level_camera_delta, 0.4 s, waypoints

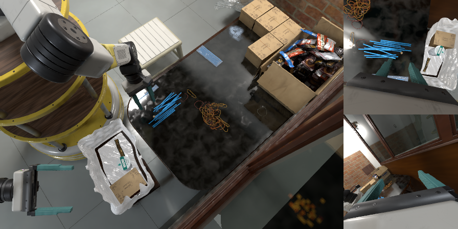R -325 727 65, 99 14 3, -1 32 -95, 110. L -130 911 432, 18 95 -26, -81 0 -58, 53. Camera 1452, -2 92 38, 100 2 0

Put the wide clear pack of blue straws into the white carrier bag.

R500500500500500500500 L600502607499493498506
